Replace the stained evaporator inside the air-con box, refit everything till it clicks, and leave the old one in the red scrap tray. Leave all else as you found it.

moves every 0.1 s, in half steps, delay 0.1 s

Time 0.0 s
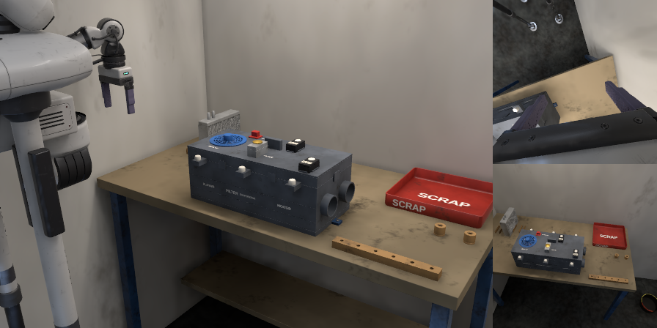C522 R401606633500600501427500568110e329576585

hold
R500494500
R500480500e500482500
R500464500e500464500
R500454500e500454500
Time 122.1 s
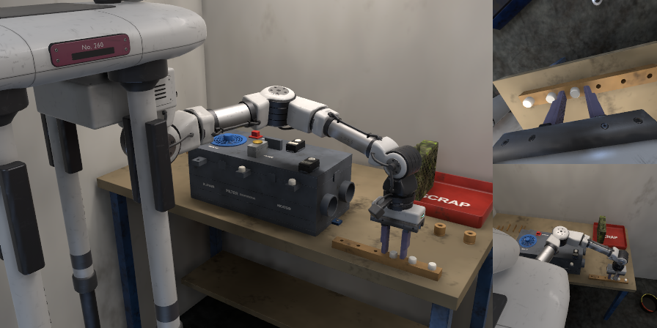C522 R583667520501600500419501559034e517592579

hold
hold
hold
hold
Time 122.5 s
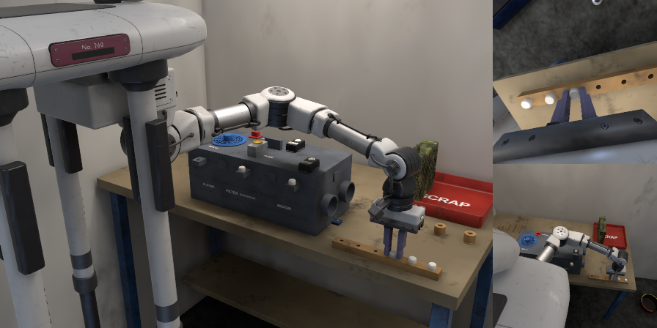C522 R583668520501600500419501559017e517592579

hold
R500496500
R500478500e501484498
R499458502e495470504
R496446509
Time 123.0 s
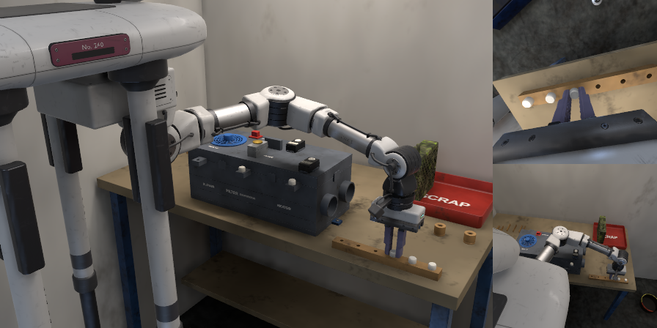C522 R583666520501600500419501559015e517591579

R490444520
R481444543
R469446567e451464551
R463442582
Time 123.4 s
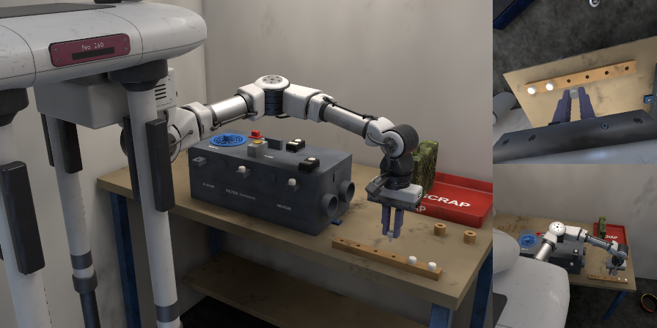C522 R581654525501600500419501559015e513584584

R460440587
R458440588
R460442590e429464547
R460440590
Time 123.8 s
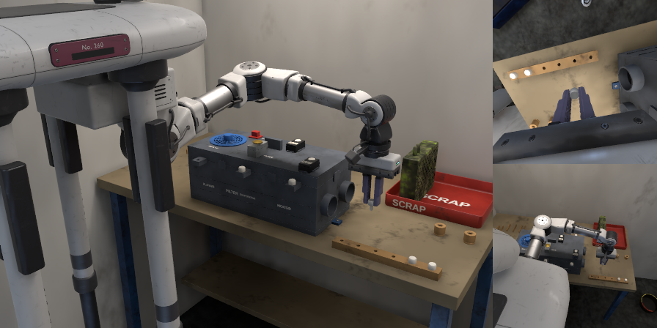C522 R571640545501600500419501559015e494575598

R459440588
R460442590
R460444590e430476529
R458452593e428478525
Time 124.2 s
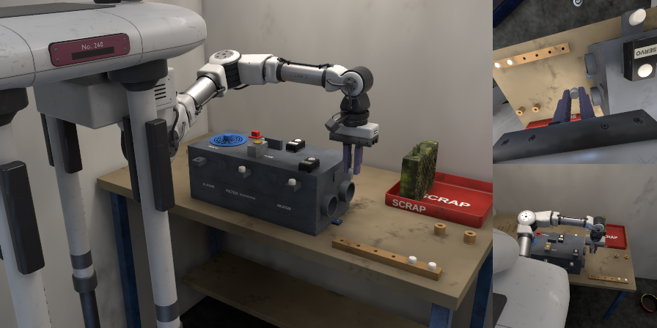C522 R563629562501600500419501559015e482571604

R455460596e426486523
R455472600e429498523
R454478602e429498520
R452484604e434500516
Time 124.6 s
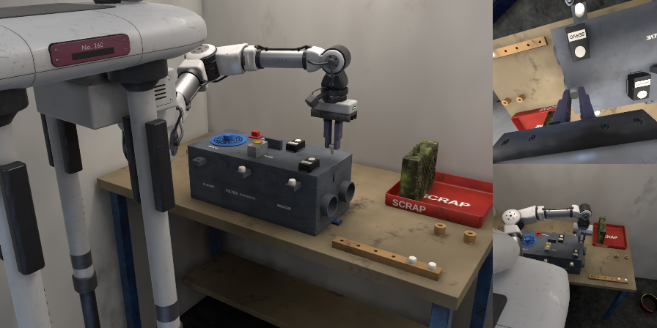C522 R553620582501600500419501559015e466568609

R452484604e436504513
R454488605e443506511
R454494605e447508509
R454510602e453514508
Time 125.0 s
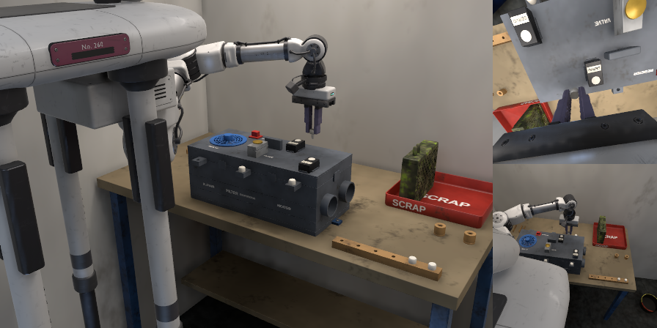C522 R542617605501600500419501559015e452569612

R455528596e457522508
R460544587e464528509
R467552573e473530507
R479552546e484526506
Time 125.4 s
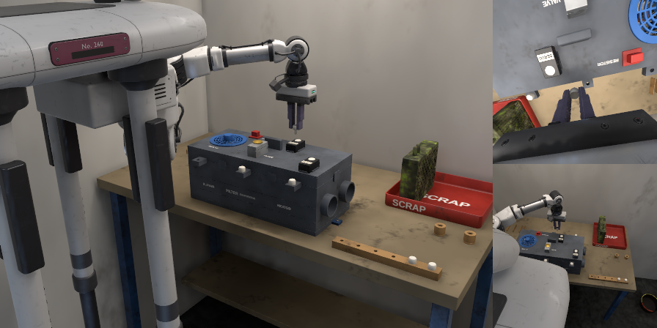C522 R532622625501600500419500559015e443574614

R492542519
R498524503
R500508500
hold
